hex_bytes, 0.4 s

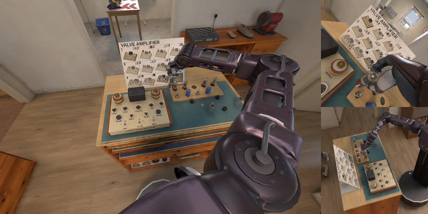R 61 420 529, 0 100 1, -33 -1 94, 27, tips 13 20 104, 20 59 106, 6 60 105, -9 35 47, -18 35 43. Base. Head -35 53. Camera 614, 0 79 61, 100 0 0

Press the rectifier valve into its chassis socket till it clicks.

CBE72D7B38007FA702D7D800800800800800800800800800800800800800800800800800800800800
